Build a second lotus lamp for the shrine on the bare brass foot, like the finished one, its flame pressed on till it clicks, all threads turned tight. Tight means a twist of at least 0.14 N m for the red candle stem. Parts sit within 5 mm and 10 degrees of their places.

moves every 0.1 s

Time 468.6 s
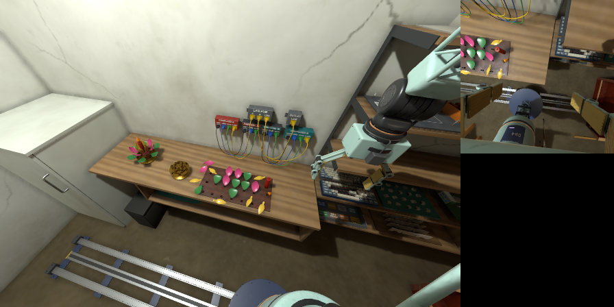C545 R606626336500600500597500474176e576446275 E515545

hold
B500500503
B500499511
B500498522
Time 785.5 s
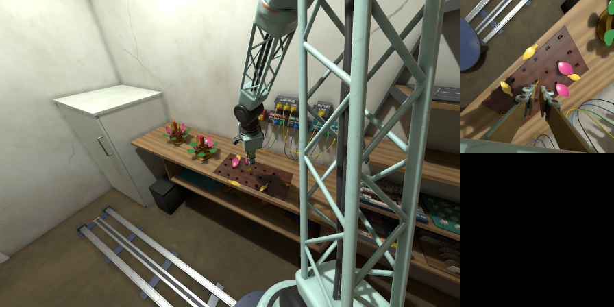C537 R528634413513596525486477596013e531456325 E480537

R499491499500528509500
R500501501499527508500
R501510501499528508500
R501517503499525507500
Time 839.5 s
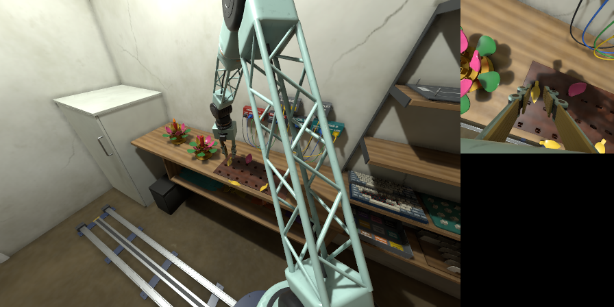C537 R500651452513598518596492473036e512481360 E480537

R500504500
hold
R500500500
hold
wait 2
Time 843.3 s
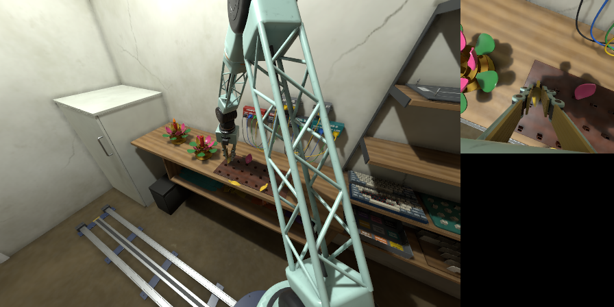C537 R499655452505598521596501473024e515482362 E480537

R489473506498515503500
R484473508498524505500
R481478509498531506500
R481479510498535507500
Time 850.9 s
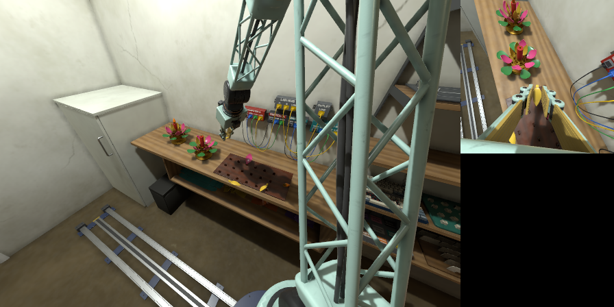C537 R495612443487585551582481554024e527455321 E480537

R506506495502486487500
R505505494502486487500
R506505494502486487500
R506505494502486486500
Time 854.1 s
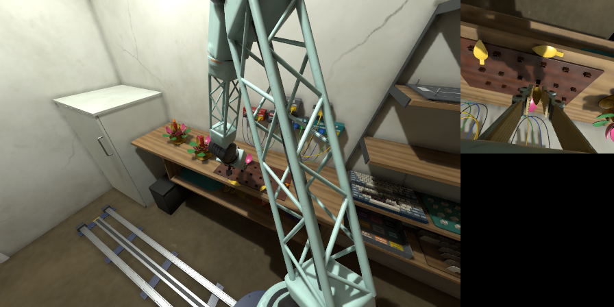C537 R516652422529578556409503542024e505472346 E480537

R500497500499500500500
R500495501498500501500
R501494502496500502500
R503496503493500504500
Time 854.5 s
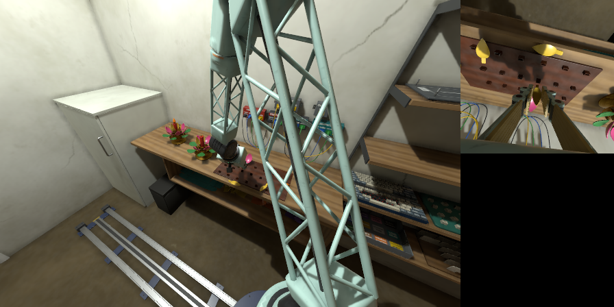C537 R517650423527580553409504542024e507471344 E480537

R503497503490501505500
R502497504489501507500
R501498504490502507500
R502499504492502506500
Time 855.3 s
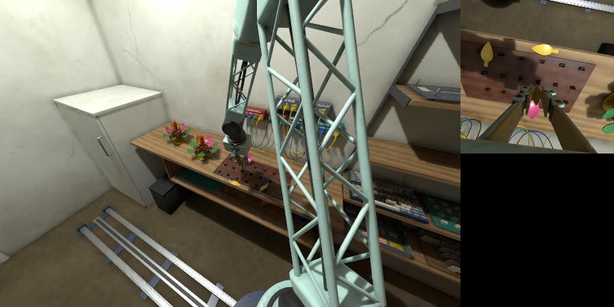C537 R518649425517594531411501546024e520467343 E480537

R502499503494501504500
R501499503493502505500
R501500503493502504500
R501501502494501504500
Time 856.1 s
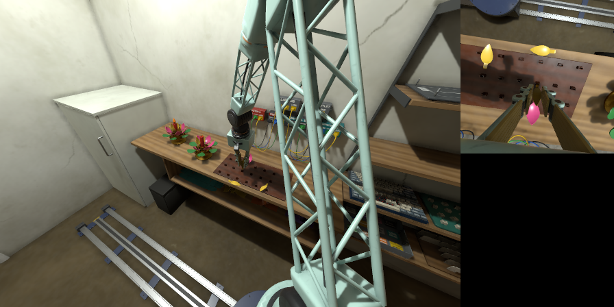C537 R519650427510598519412499548024e525469347 E480537

hold
hold
R500500500
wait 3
R500500500500501499500
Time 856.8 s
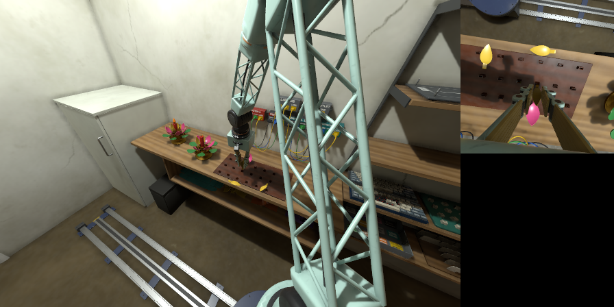C537 R519650427509598519412499548024e525469348 E480537

R500501500500506499500
R499501501500508499500
R500502501500506499500
R500503500
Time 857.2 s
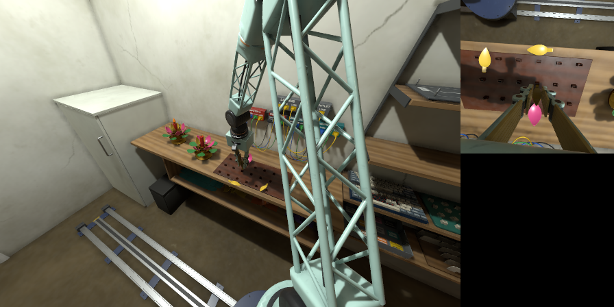C537 R519651428512598518417500555024e523470348 E480537

R500505499
R500506500
R500506500
R500506500
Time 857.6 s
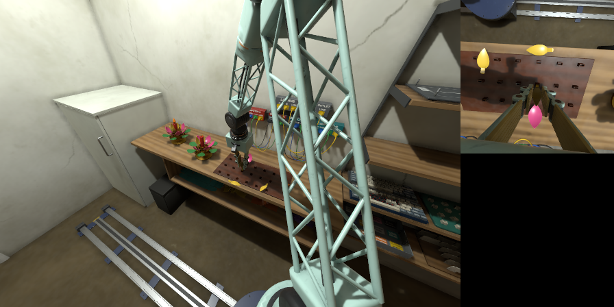C537 R519653428513598518417501555024e523471350 E480537

R500506499
R500506500
hold
hold
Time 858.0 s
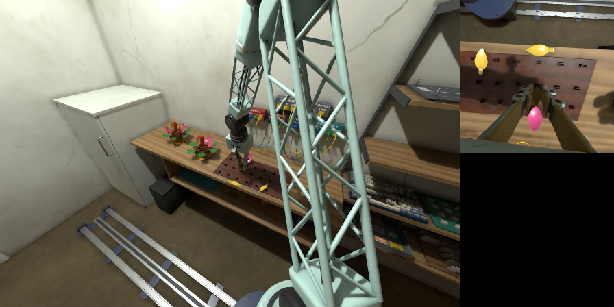C537 R519655428513598518417501555024e522472351 E480537

R500500500500500500508
hold
hold
hold
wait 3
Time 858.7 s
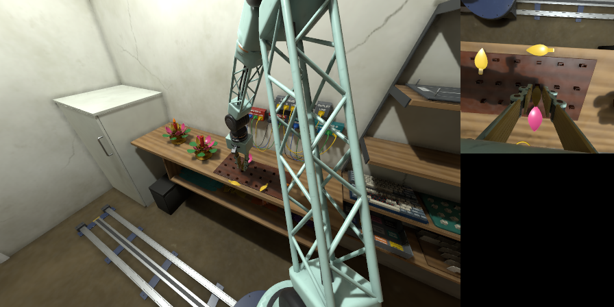C537 R519655428513598518417501555032e522472351 E480537

hold
hold
hold
R499494499
R498488498
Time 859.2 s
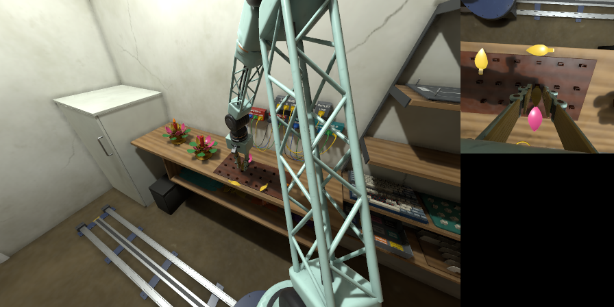C537 R519654427513598518417501555032e522472351 E480537

R498484497500502501500
R499485498499504502500
R500485499498510503500
R500485500498517505481
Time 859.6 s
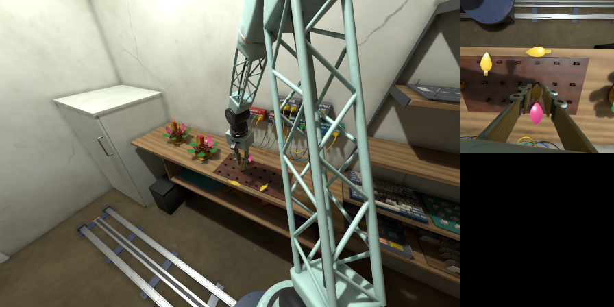C537 R518648427512598517421499561032e524468346 E480537

R500485501497524507500
R501485501495530508500
R501485502494533508500
R501484503493534508500
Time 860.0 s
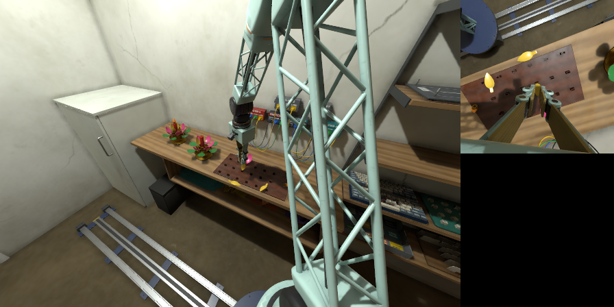C537 R518641427506600508451496587013e527467345 E480537

R502484504493534507500
R503485504492534506500
R504487507491534505500
R506490510490534504500
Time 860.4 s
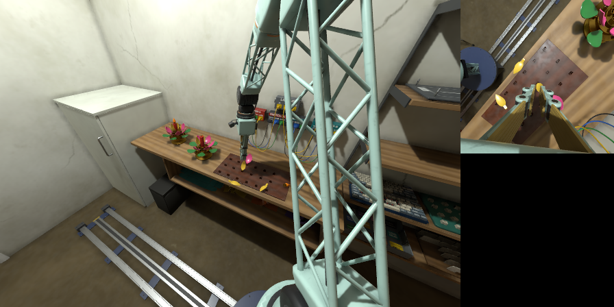C537 R519635429499600496498504600013e532468348 E480537

R507497513490533502500
R508505513490531501500
R507513510492525501500
R505517507494518501500
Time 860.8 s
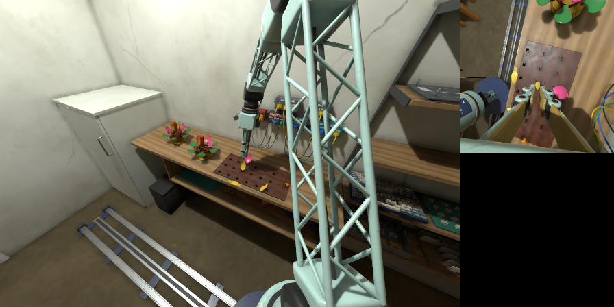C537 R522636434492598485540517590013e536475357 E480537

R501516501497509500500
R500512500
R500508498
hold
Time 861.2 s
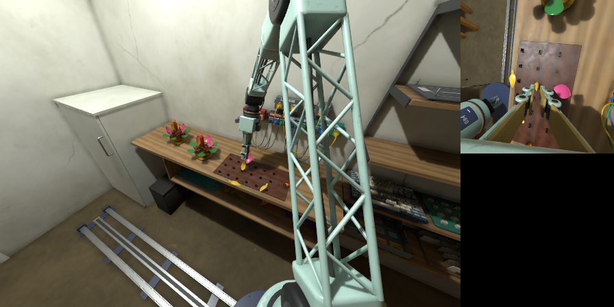C537 R522641434490598482548520586013e537479362 E480537

R500502500500500500500
R500500500
hold
hold
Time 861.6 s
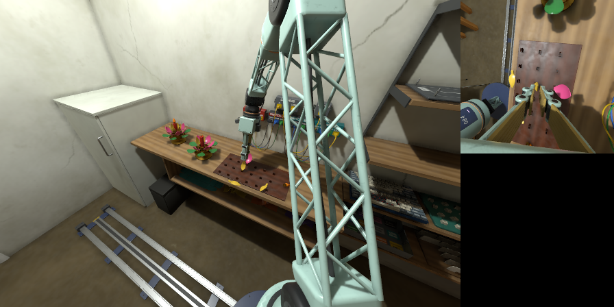C537 R522641434490598482548520586013e537479362 E480537

hold
hold
R500502500
R500506499
R500512498
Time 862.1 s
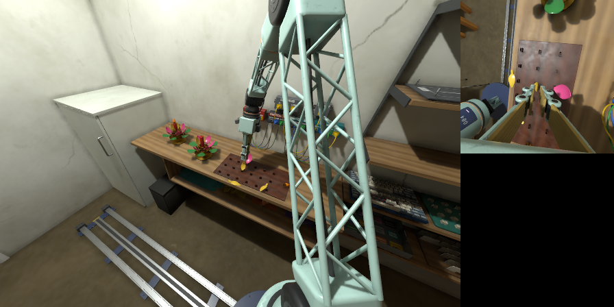C537 R522642434490598482548520586013e537479362 E480537

R499516497
R499516497
R499514497
R499510498
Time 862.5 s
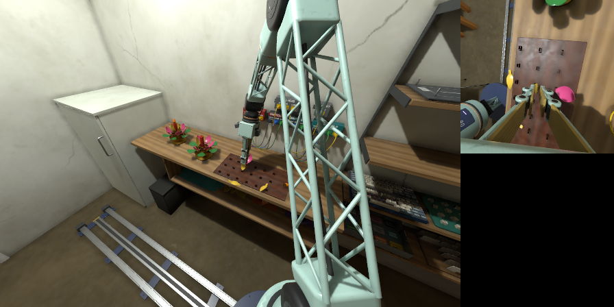C537 R522648433490598482548520586013e536481365 E480537

R499507499501500500500
R499504500
hold
R500501500
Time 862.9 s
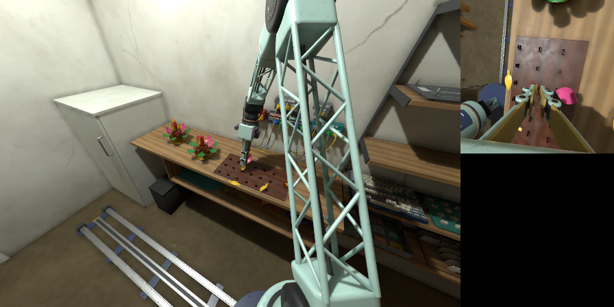C537 R522651432490598483548520586013e536482366 E480537

R500500500500500500487
R500500500
hold
hold
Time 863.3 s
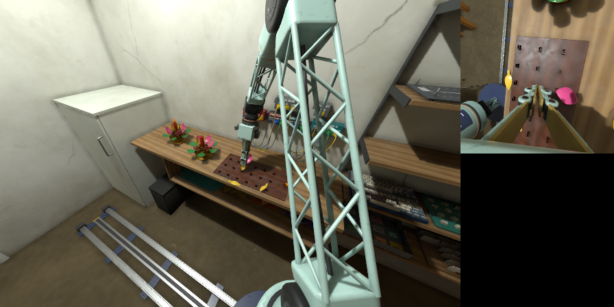C537 R522651432490598483548520586003e536482366 E480537

hold
hold
hold
hold
hold
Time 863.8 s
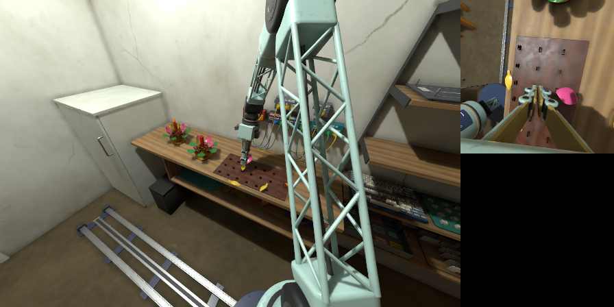C537 R522651432490598483548520586002e536482366 E480537

R500494500
R500487500
R500481500
R499479501
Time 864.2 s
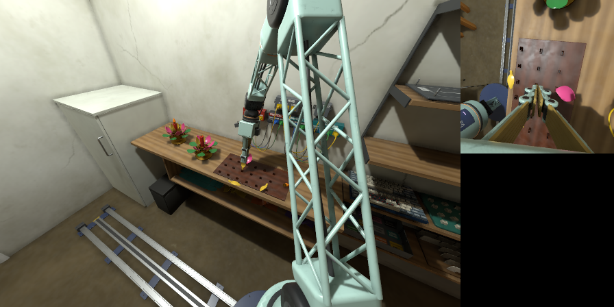C537 R522645432490598483548519586002e536480363 E480537

R493475506499501500500
R485472511500502500500
R475474519500505499500
R466478526500508499500
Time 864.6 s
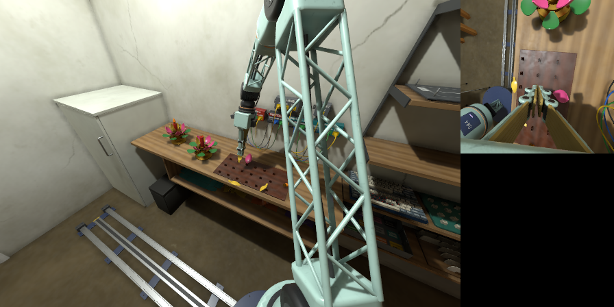C536 R514634438490598484552518583002e534477360 E480537

R457483533500511499500
R452486537501513500500
R450487539502514500500
R450488539502515501500
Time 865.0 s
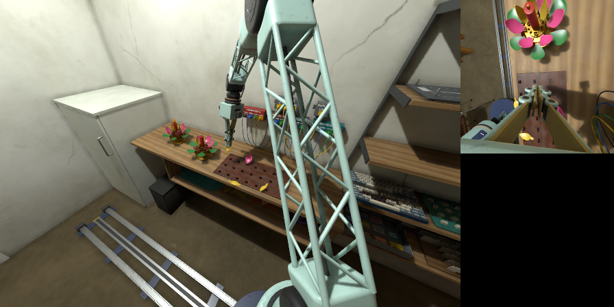C537 R496628453490598486567517573002e524483365 E480537

R450488538502515502500
R450489539502514502500
R450489539502514502500
R451492538502513502500
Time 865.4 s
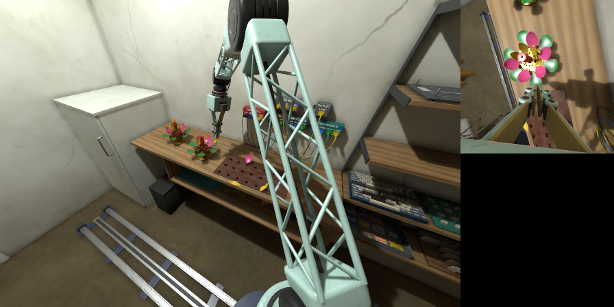C537 R476623469488599489580517558002e515491372 E480537

R456498534502510502500
R463505528502507502500
R474513520
R484517512501502502500
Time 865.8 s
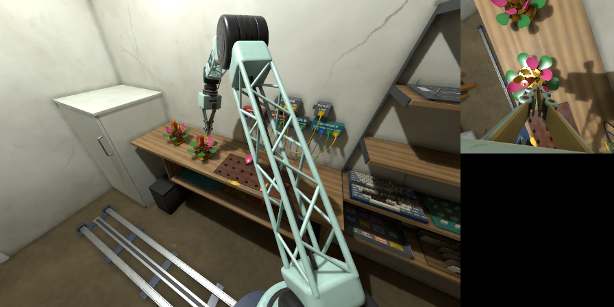C537 R462625479487599490584517552002e507502380 E480537

R493517506
R498514502501501501500
R500509500
R500506500
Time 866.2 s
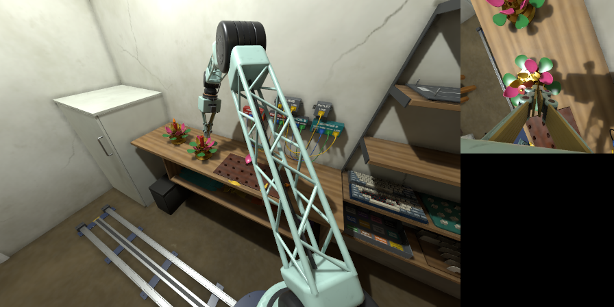C537 R461630480485599491584517551002e506505382 E480537

hold
hold
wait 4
R500501500500499500500
R500502500
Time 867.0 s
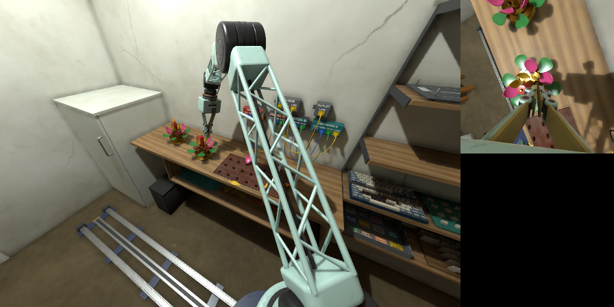C537 R461630480485599491584517551002e506505382 E480537

R500503501
R500504500
R500505500
R500506500
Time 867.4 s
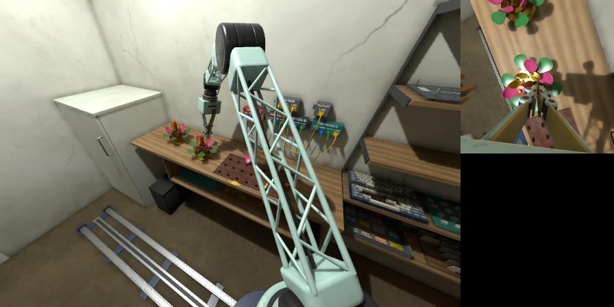C537 R461632480485599491584517552002e506506382 E480537

R500506500
R500506500
R500506500
R500504500
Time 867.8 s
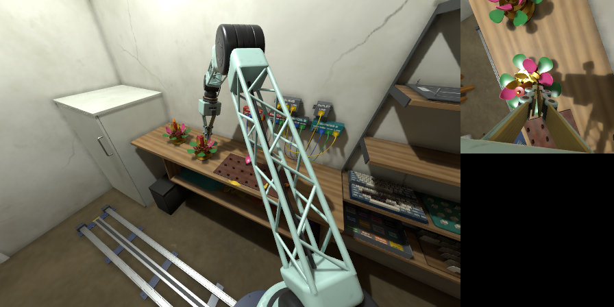C537 R461634480485599491584517551002e506507383 E480537

hold
R500500500
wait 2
R500500500500500500510
R500500500500500500506
hold
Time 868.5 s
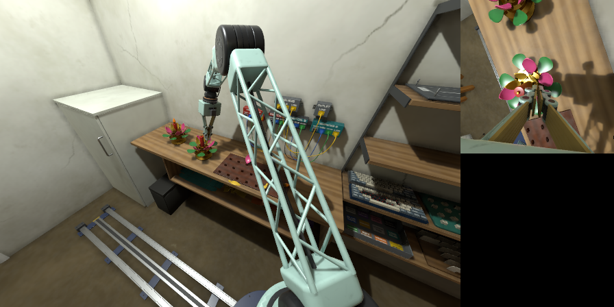C537 R461635480485599491584517551005e506507383 E480537

hold
hold
hold
hold
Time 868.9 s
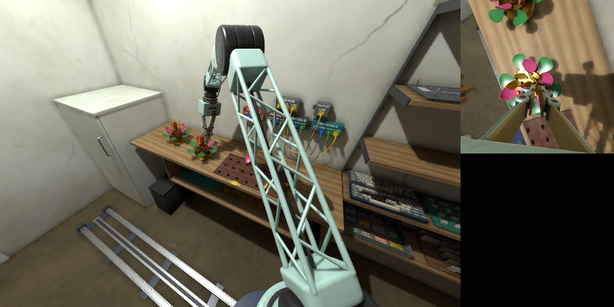C537 R461635480485599491584517552012e506507383 E480537

hold
R501493501
R502486501
R503479501
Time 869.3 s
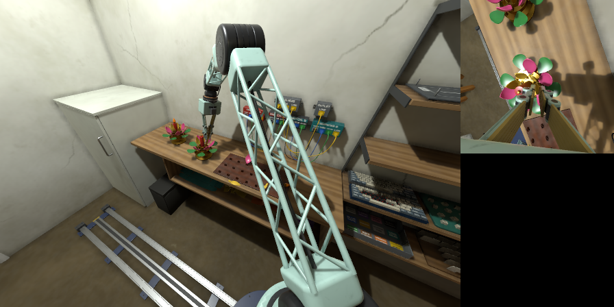C537 R462632480485599491584517552012e506506382 E480537

R505478499
R508480492500499500500
R511485484500498499500
R515494472501496499500
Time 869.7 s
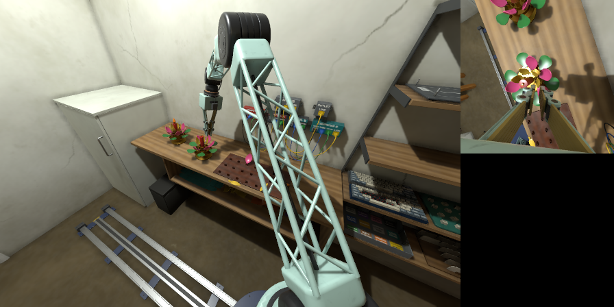C537 R464624477486599492583517553012e508500378 E480537

R518503462502494498504
R521510451503491497500
R522516447503488496500
R523519443503486495500
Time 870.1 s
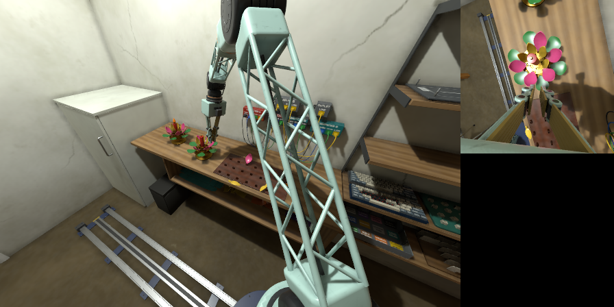C537 R473628459489599495577512563016e512486365 E480537

R523519444503485495500
R522520443502484495500
R523520444501483495500
R523521444501483495500
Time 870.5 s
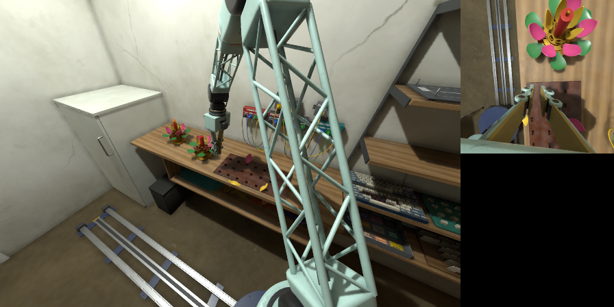C537 R482637436495600499561504579016e514474352 E480537

R522521446501484496500
R520524452500486497500
R517525460499489497500
R512527472499494498500
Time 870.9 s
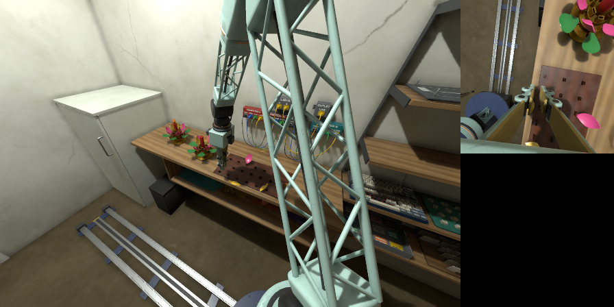C537 R490646416499600502544499590016e515469345 E480537

R507526481499497498500
R504521491
R501515496
R500508500499500500500
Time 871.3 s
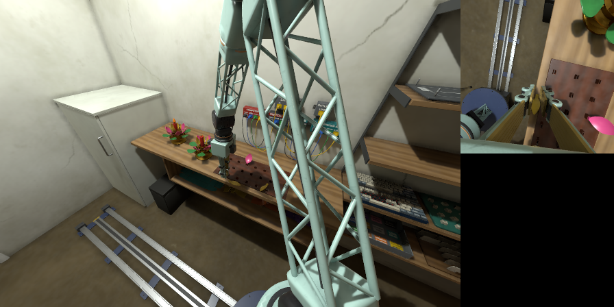C537 R492655410500600501542499591016e513472348 E480537

R499505501
hold
R500501500
hold
hold
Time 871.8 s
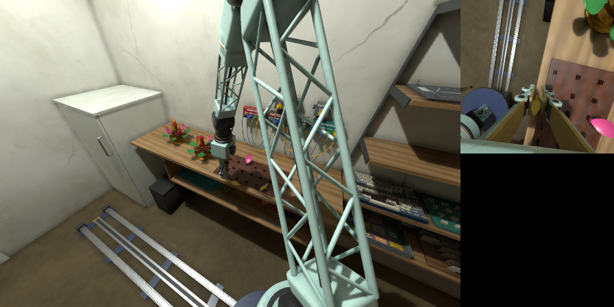C537 R492656410500600501542499591016e513473349 E480537

hold
R500501500
R500503500
R501505500500501500500
R501506500
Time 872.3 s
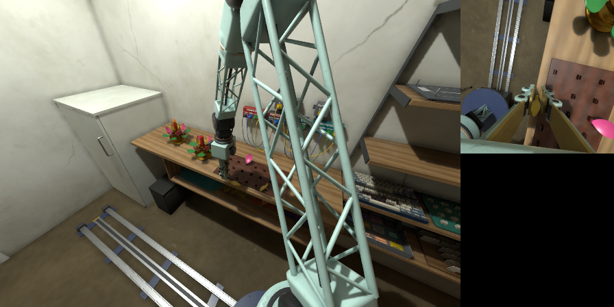C537 R492658410500600501542499591016e513473350 E480537

R501506500
R500506500
R500506500
R500507500
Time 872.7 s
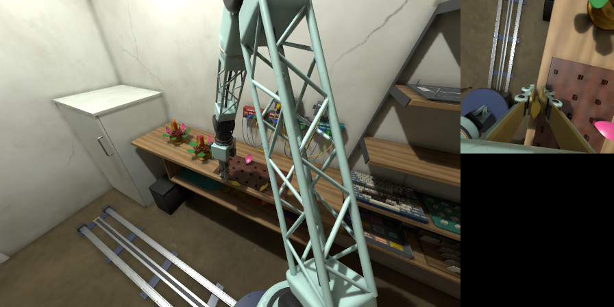C537 R492660410500600501543499591016e512474352 E480537

R500506500
R500506500
R500505499
R500506499
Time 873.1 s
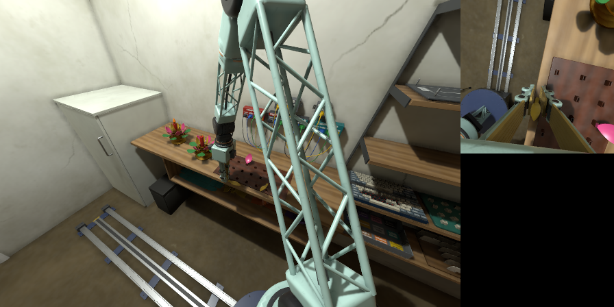C537 R492663410500600501543499591016e512476353 E480537

R500505500
hold
R500502501
R501501501
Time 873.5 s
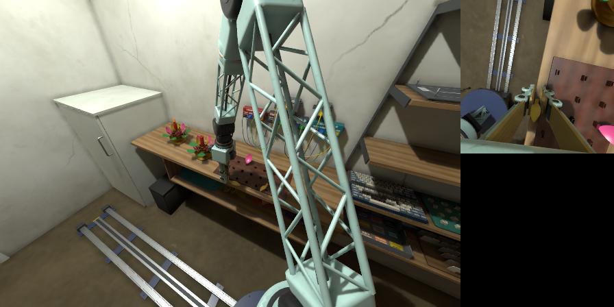C537 R492664411500600501543499591016e511477354 E480537

R501501502
R501500502
R501500502
hold
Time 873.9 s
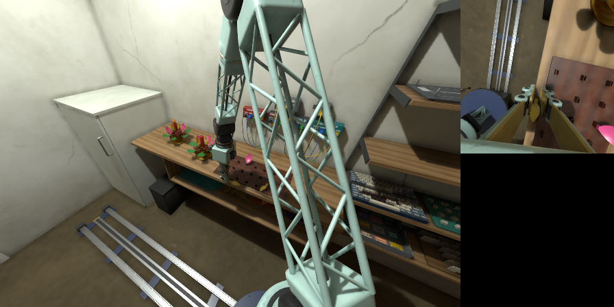C537 R493664411500600501543500590016e512477355 E480537

hold
hold
R502500500
R505500499
R507500497
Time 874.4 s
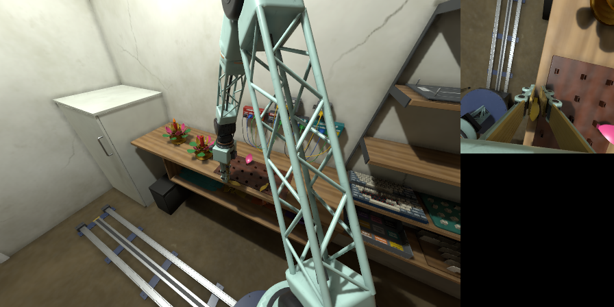C537 R494664411500600501543499590016e512477355 E480537

R508500497
R507500497
R505500498
R503500499
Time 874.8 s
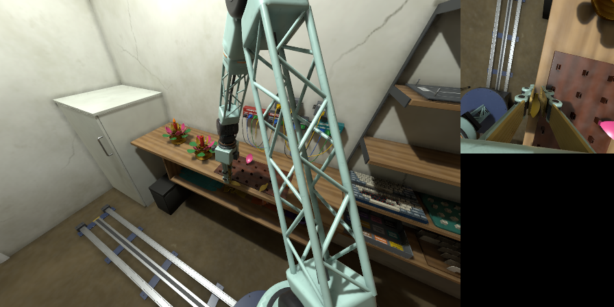C537 R496664410500600501543499591016e514476355 E480537

hold
R501500500499500499492
hold
R500500500500500500500
